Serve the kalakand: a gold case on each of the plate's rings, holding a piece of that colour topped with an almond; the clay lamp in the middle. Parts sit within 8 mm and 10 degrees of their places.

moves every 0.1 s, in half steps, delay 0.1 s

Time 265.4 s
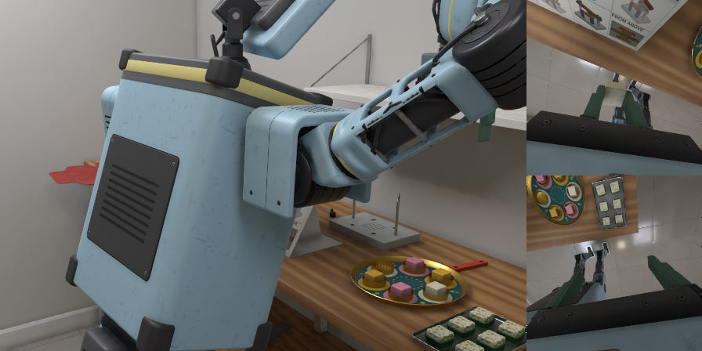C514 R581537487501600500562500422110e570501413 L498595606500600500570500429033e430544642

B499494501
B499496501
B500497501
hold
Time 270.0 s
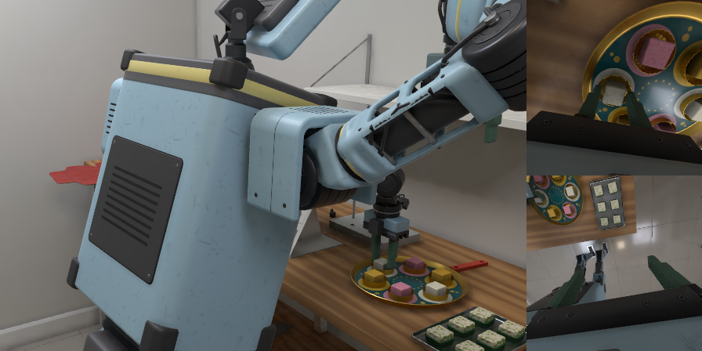C514 R582537486501600500563500422110e571501411 L579640589500600500557500418042e506567609

L482442505500498500500
L463420509500494500500
L441412519500490500500e451448562
L424414522500486500500
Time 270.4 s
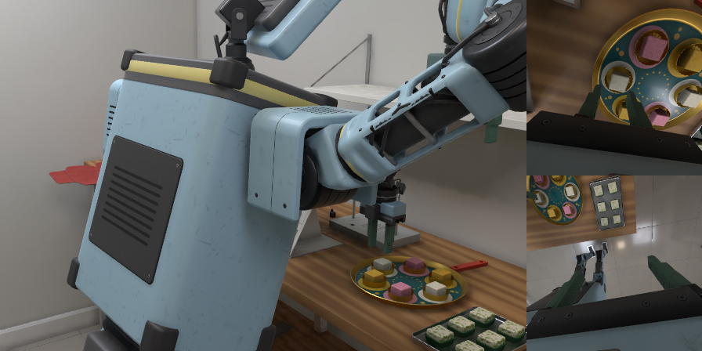C514 R582538486501600500563500422110e571501411 L571624591501600500561500421042e499559618

L412418524500484500500
L409422523499484502500
L408426525499484502500
L406426525499482502500
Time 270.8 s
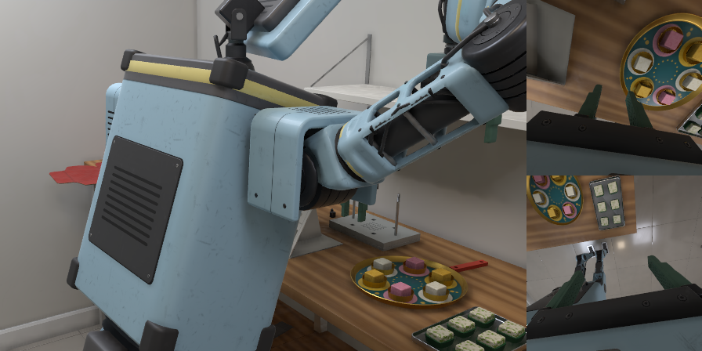C514 R582537486501600500563500422110e571501411 L554608595501600500569500428042e482550631

L406428525499482502500e417460536
L408428525499484502500e414458531
L408424525499484502500
L405426526499484502500
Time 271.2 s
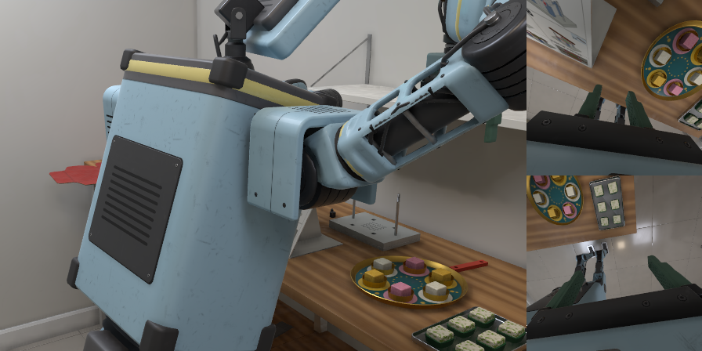C514 R582538486501600500563500422110e571501411 L532590601501600500579499438042e463542638

L408426525499482502500
L408428525499482502500
L413432523499484502500
L422438521499486502500
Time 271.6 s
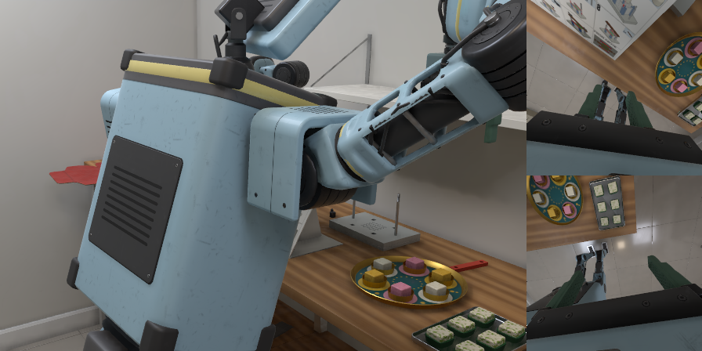C514 R582537486501600500563500422110e571501411 L514575606501600500585499447042e444536640

L445454516499490502500
L465472510499494502500
L486488506
L497496501
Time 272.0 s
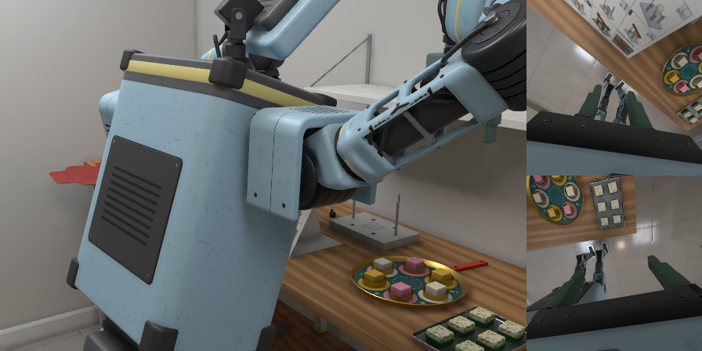C514 R582537486501600500563500422110e571501411 L503567609500600499588499453042e436535640

L500498500
hold
hold
hold
hold
